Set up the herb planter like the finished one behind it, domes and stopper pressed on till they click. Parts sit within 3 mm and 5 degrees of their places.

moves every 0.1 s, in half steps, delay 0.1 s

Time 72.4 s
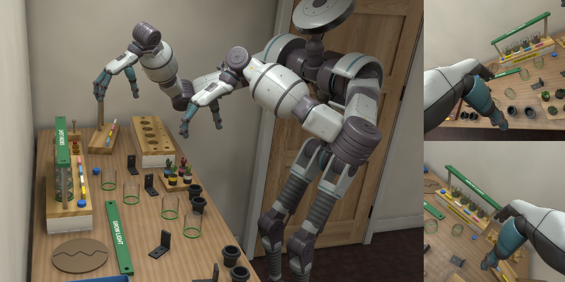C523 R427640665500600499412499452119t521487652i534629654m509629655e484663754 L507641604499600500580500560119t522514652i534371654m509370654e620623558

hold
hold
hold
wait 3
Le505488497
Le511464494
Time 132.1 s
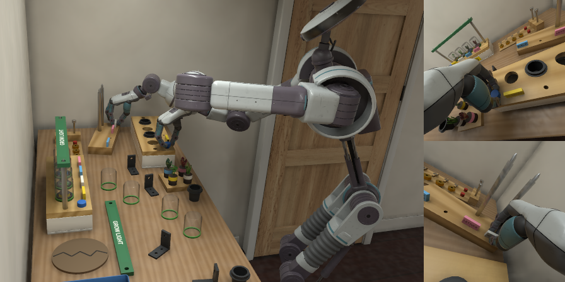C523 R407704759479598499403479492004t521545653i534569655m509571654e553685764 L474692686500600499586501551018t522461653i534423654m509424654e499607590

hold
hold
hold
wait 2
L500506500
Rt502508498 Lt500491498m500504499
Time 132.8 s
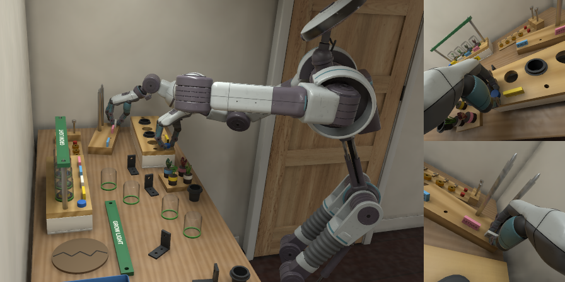C523 R407704759479598499403479492004t521545653i534569655m509571654e553685764 L474693686500600500586500551018t522461653i534423654m509424654e498608590

hold
hold
hold
L502502500498502500500t500492499i499505499
L502500500t500497499i500502499m500502499
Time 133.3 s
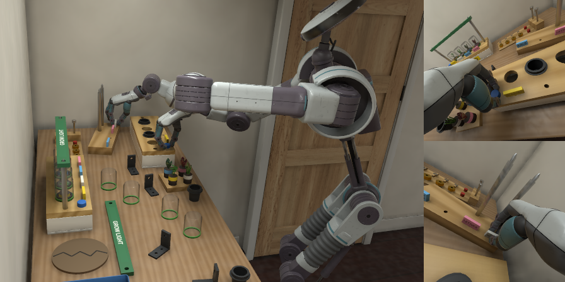C523 R407704759479598499403479492004t521545653i534569655m509571654e553685764 L474693686500600500586500551018t522461653i534422654m509424654e498608590

Lt500501500i500500499m500499500
L500500500i500499500
Lt500501500m500499500
Lt500501500i500499500m500499500
Lt500503500i500498500m500498500
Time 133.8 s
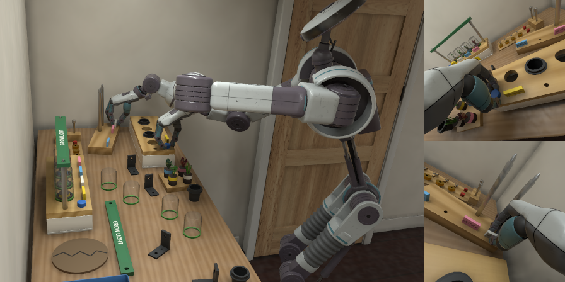C523 R407704759479598499403479492004t521545653i534569655m509571654e553685764 L474693686500600499586501550021t522463653i534420655m509422655e498608590

L500498500t500506500i500495500m500493500
L500486500m500494500e500486500
L496474497t500502500e501478494
L482472489502500500500e503480480
L467482480e505488472
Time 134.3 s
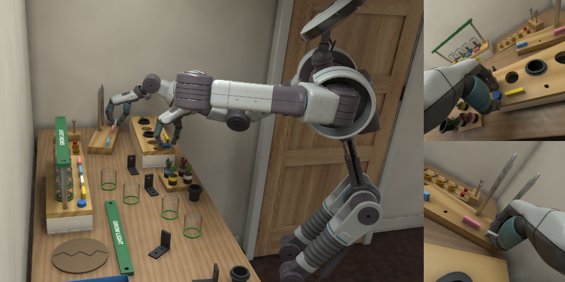C523 R407704759479598499403479492004t521545653i534569655m509571654e553686764 L474690686500600499586501550032t522468653i534416655m509416655e499606590

L469502482502500498500e504502478
L481520491e502512490
L492530497502500500500e500516498
L498532500t499500500
L500538498
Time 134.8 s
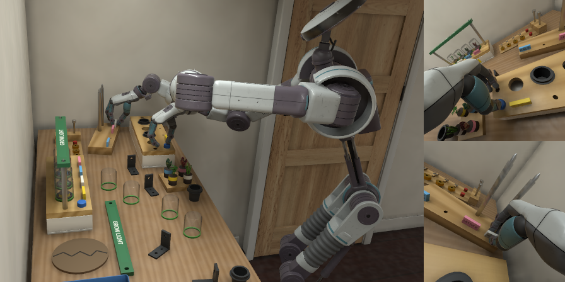C523 R408704759479598499403479492005t522545653i534569655m509571654e554685764 L468690683500600502586499550032t521468653i534415655m509415655e499606585

L500544498t501501501
L499544496
L497542495t501503502
L496530497
L496516497t501504503
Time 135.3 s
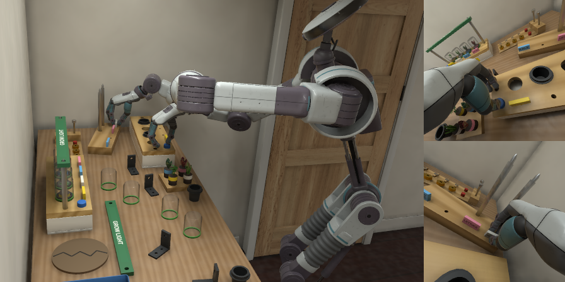C523 R408704758478598499403478492005t522545653i534569655m509571654e554685764 L469690683502600504586497550030t521466652i534415655m509415655e500607584

L498502498
L498490500t501504502e498482510
L500484502
L500482502t500501499
L500490500t499499499
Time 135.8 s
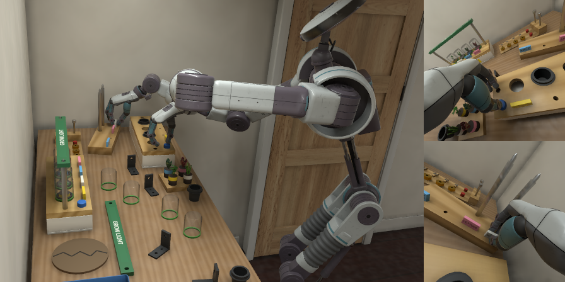C523 R407704759479598499403479492005t522545653i534569655m509571654e553686764 L468688683500600502586499550035t522470655i534415655m509415655e499604585

L500496500t499498499
hold
hold
R498486500 L503500480500496500500t500501500i499499500m500499500
R498466500 L510496455500494500500t500504500i499496500m500496500
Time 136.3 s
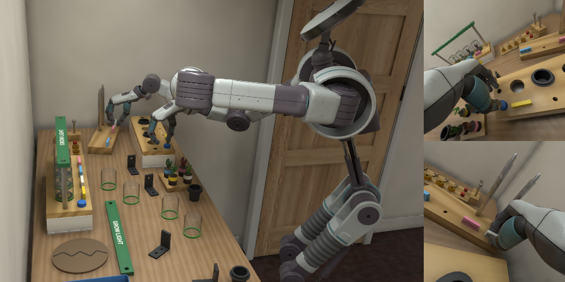C523 R407703759479598499403479492005t522545653i534569655m509571654e553685764 L469686681500600501586500551033t521469654i534415655m509415655e500604584

R498448500500500502500 L517492424500492500500t500508500i500492500m500492500e515492434
R500440498 L521488402500488500500t500510500i500490500m500490500e522486419
R505426495 L525486393500486500500t500510500i500490500m500490500e528486407
R514418490500498500500 L525488393498488498500e534492408
R539430474500496498500 L525490393498488498500e539494405
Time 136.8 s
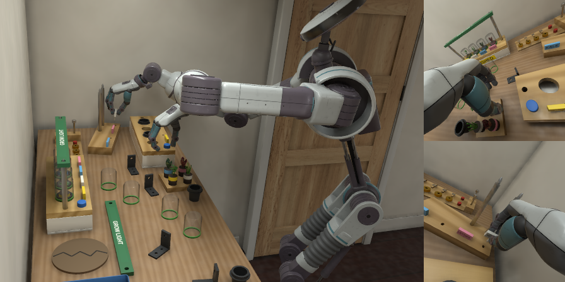C523 R408686758478597499403478492005t522545653i534569655m509571654e551680767 L474683657499600501580500559059t521481654i533402655m509402655e506601562

R564452456500492498500 L527488393498486500500e543492406
R583490443498490498500 L531494392498486500500e547498407
R585492442498490500500 L529486391500486500500e555494406
R590504438498490498500 L531490392498486498500e558496409
R590508436498490498500 L530492394498486498500e565500408
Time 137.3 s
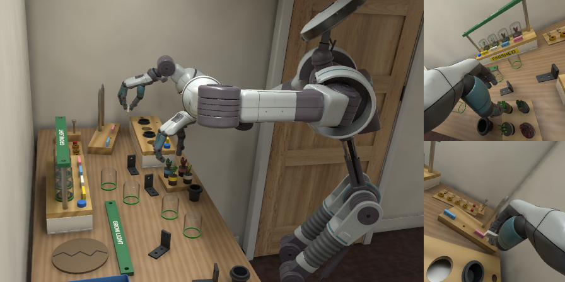C523 R429679744478597497404478484005t522545653i534569655m509571654e561689770 L482681628499600501572500569061t521482654i533401655m509401655e520600537

R588504438500490498500 L528490393498488500500e569500415
R587504440500490498500 L532492394498488500500e576504414
R590508438499490496500 L536496395498486498500e579510418
R588500438498490498500 L534492394500486500500e589508420
R587506440499490496500 L536498395498486500500e592514423
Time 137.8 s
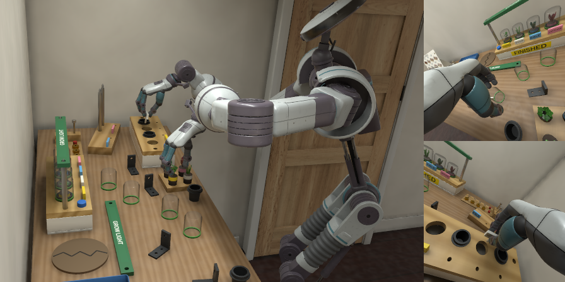C523 R450679730478597495405478477005t522545653i534569655m509571654e572696772 L490679603499600501565499576061t521482654i533401655m509401655e536601518

R583502443498490498500 L536496395498486500500e600514424
R567508453498492498500 L540498397498486498500
R549516466498494498500 L542500398498486500500
R526518480 L544502398500486500500
R512520492 L546504400500488500500
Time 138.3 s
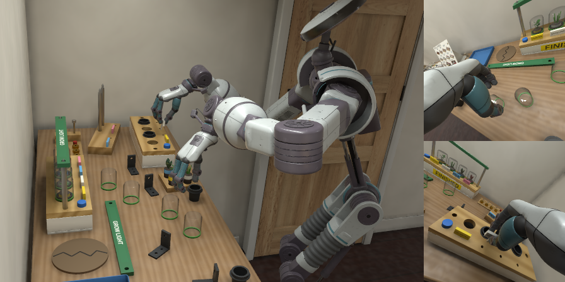C523 R468682717479598493407478471005t522545653i534569655m509571654e583703772 L501678573499600501554499584061t521482654i533401655m509401655e571608495

R502512498 L548504401498488500500
R500506500500500498500 L550508401498486500500
L553510404498486500500
L555510406500486500500
L559512407500486500500e634534490
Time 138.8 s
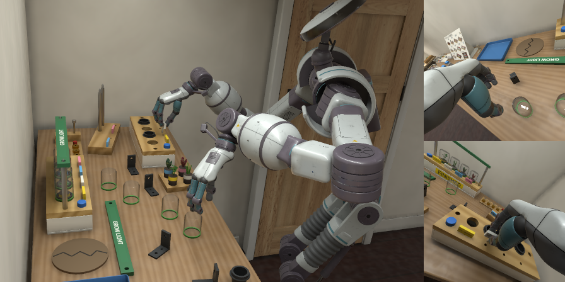C523 R468683717480598493407479471005t522545653i534569655m509571654e583703772 L515680546499600501543499590061t521482654i533401655m509401655e605616486

L559514407498488500500e632536498
L560516409498488500500e629534506
L558514409500486500500e626526511
L559516407500486500500e623526519
L559514407498486500500e614518524
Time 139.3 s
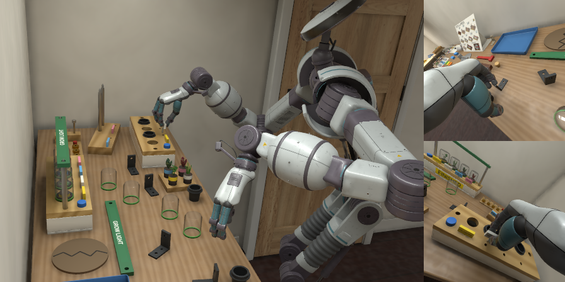C523 R468683717480598493407479471005t522545653i534569655m509571654e584703772 L529684524499600501533499594061t521482654i533401655m509401655e633623487

L558520411498488500500e607512527
L555528416500488500500e593506528
L539538440e561508523
L522544465498496500500
Rt501510497 L506538487498498500500
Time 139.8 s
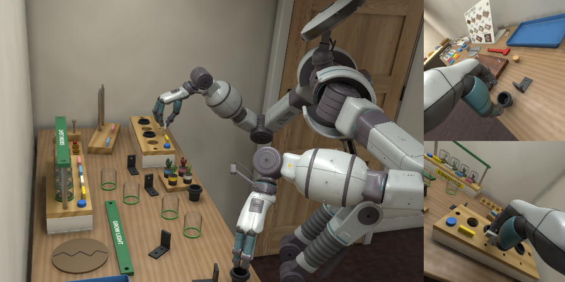C523 R468683717480598493407479471005t522545653i534569655m509571654e584703772 L543692503500600501524499597061t521482654i533401655m509401655e660626494

L501524496
L500512500
L500504500
hold
hold
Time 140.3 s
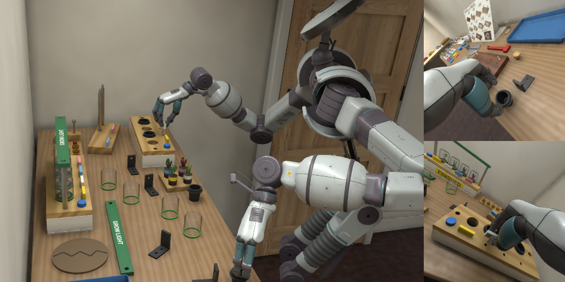C523 R468683717480598493407479471005t522545653i534569655m509571654e584703772 L543696503500600501524500597061t521482654i533401655m509401655e659626494

hold
R500502500502502498500 L495512505
R500502500503502496500 L490524508500500502500
R498502500503504494500 L491532507e483502495
R498502502503504494500 L493530505t500495500i500502500m500502500e489506496
R498502502503504494500 L498524502t500492500i500505500m500506500
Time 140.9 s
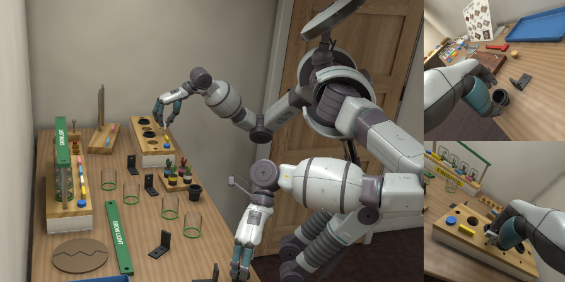C523 R468684717483598495406482473005t522545653i534569655m509571654e582702771 L541701504499600500524500597061t521482654i533401655m509401655e656626493

R500502500501504494500 L500516502t500489500i500508500m500509500
R500506500501504492500 L502510500t500495500i500510500m500510500
R498504500503504494500 Lt500495500i500505500m500506500
R498508500503504496500 Lt500497499i500500499m500501499
R500514500 Lt501492498i500500499m500501498
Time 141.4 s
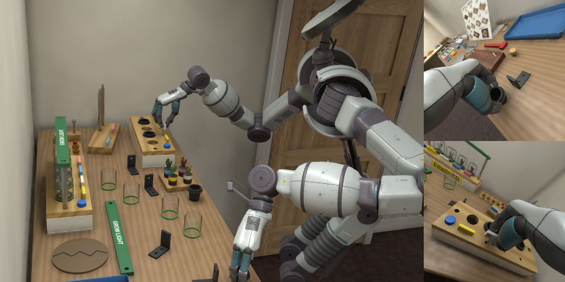C523 R468685717488599498404487476005t522545653i534569655m509571654e579701770 L541704504499600500524500597045t521475654i534410655m509410655e656626493

R500516500 Lm500501499
R500518500 Li500503500m500503500
R500522500 Lm500504500
R500526500e509514495
R500524500
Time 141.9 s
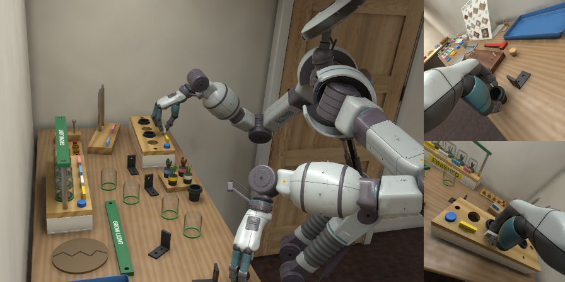C523 R468690718488599498404488476005t522545653i534569655m509571654e582703770 L541704504499600500524500597043t522473653i534408654m509409655e656626493

R500518500
R500506500
hold
R500502500 Lt500493499i499504500
hold
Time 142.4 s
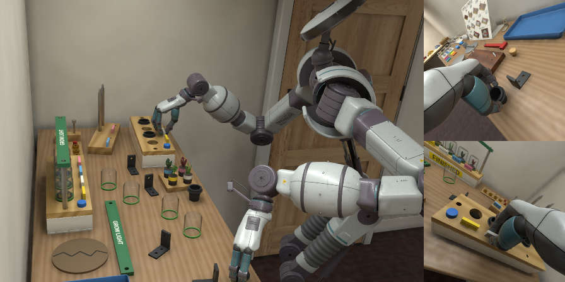C523 R468693718488599498404488476004t522545653i534569655m509571654e583704770 L541704504499600500524500597043t522473653i534409655m509410655e656627493

Lt500491499m500505499
Lt500490498i499505499
Rt501505498i500498499m500498499 Lt500489498i500506499m500506498
Rt500499500i500499500m500499500
Ri500501500m500501500
hold
Rt500499500i500501500m500501500
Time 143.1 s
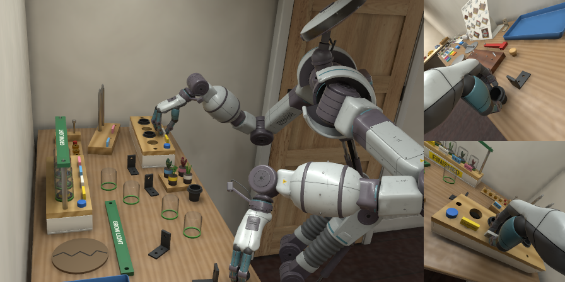C523 R468693718488599498404488476007t522543653i534570655m509572654e583704770 L541704504499600500524500597042t521472653i534409655m510410654e656627493

Ri500501500m500502500
Rt500495500i500505500m500504500
Ri500504500
Rt500495500
Rt500498500i500502500
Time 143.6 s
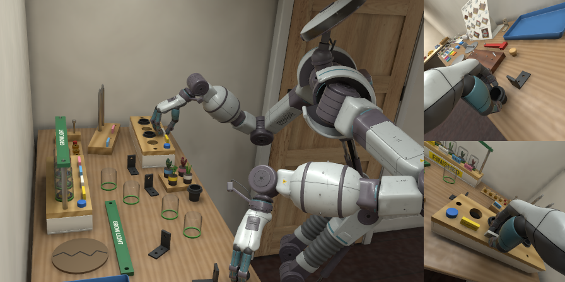C523 R468693718488599498404488476016t521539653i534574655m509576654e583704770 L541704504499600500524500597042t521472653i534409655m510410654e656627493

Rt500501500i500502500
hold
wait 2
R500490500t500498500i499503499m500503500 L498490500
R500474500 L498470500
R498454500i500502500 L500442500
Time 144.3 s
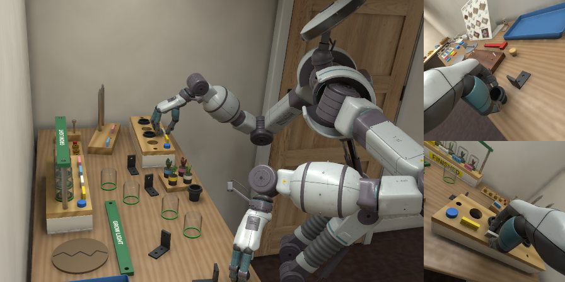C523 R468692718488599498404488476019t521538653i534578654m509578654e582704770 L541702504499600500524500597042t521472653i534409655m510410654e656626493

R498438502500502498500 L502416502e511504506
R493428517500506498500 L492404513e494502499
R485422540501512496500 L476408534t502489498i499506499m499505499e462498487
R478424557499518494500e468476509 L462428558500502498500e427494477
R473418564499522494500e445454515 L446446576500504498500e399488473
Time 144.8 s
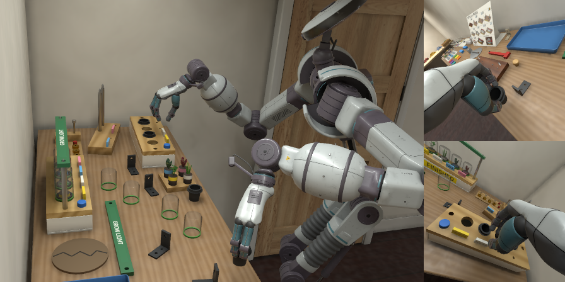C523 R467677722489599499402489481021t521537653i534579655m509579654e574697771 L539682507498600501524500597042t521472653i534409655m509410654e655626493

R473420564501522494500 L441466585498504498500e379478469
R475420565501522494500 L440480591498504498500e366476475
R475414565501522496500 L439484593500504500500
R477418563501520496500 L440488591500504500500
R477418561501520496500 L440490591502504498500
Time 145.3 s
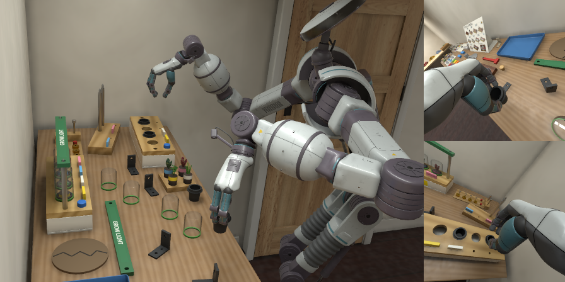C523 R459653740494600500400494502021t521537653i534579655m509579654e557680776 L523673532499600500527501596042t522472653i534409655m509411654e617619486

R477416561501520496500e468412545 L440490591502504498500
R475416561499520496500e483388574 L439490593500504500500
R479416563499520496500e496376583 L443488594500504500500
R482426558498518498500e501388567 L445490594500504500500
R486440544498514498500e504412547 L445490594500504500500
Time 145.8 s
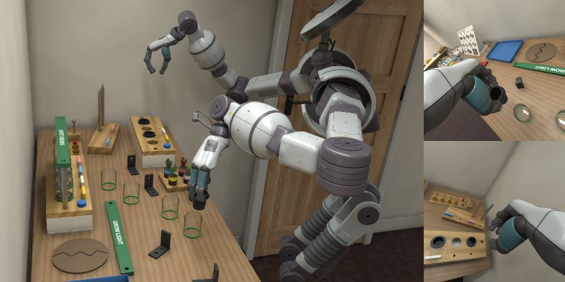C523 R454633755499600501402499519021t521537653i534579655m509579654e552658788 L509670554499600500530500595042t522472653i534409655m509411654e587611490

R489460529498510500500e505440531 L445494594502504500500
R491474519500506500500e504460521 L445494596502506500500e384464559
R496488510e504478513 L449496597e387468566
R499492504 L450494599500504500500t500490498e392466573
R500498502 L454498600500504498500e399454578
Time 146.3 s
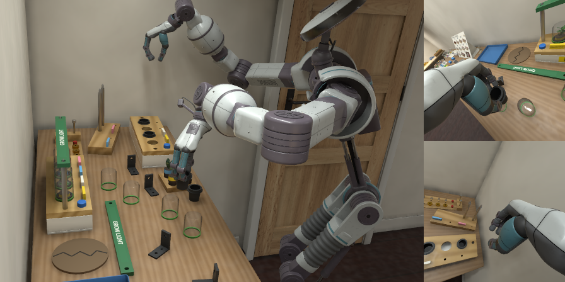C523 R451623762501600500404501527021t521537653i534579655m509579654e553642796 L494668580499600500534500594042t522472653i534409655m509411654e554601504

L454500600502506500500e407432590
L456502600e415440591
L458498602500504500500e419460594
L462504603500504500500e424460601
L462506603502504500500e432460602
